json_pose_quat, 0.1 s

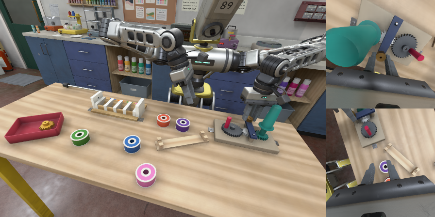R 406 -60 143, 11 43 -90, 97 -24 0, 34. L 380 185 68, 0 0 -100, 6 -100 0, 26. Base. Camera 890 -121 411, -83 -7 -56, -12 99 5
{"right": {"position": [0.406, -0.060, 0.143], "rotation": [0.139, -0.768, -0.599, -0.178], "gripper": 0.034}, "left": {"position": [0.380, 0.185, 0.068], "rotation": [0.002, -1.000, -0.028, 0.000], "gripper": 0.026}, "base": [0.000, 0.000, 0.000]}

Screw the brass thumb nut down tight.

{"right": {"position": [0.407, -0.061, 0.143]}, "left": {"position": [0.382, 0.184, 0.068], "rotation": [0.002, -0.998, 0.060, 0.000], "gripper": 0.000}}
